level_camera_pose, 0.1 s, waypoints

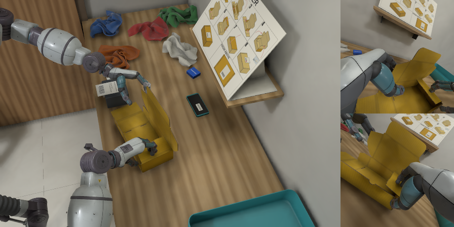R -116 1159 713, 30 93 20, 76 -36 54, 58, tips 22 19 153, 30 99 155, 6 96 155. L -145 1093 971, 38 53 -76, -92 13 -38, 57, tips 22 -19 153, 30 -96 155, 6 -96 154. Base. Camera 1239, 0 78 63, 100 0 0
R471790428530593520576464554058t500500500i500500500m500500500 L464773493538553424408513462057t500500500i500500500m500500500 B500500500

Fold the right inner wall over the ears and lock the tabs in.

R472790429527596503573478565056t499501500i500498500m500499499 L464774493538553424408512463057i499501501 B500501500
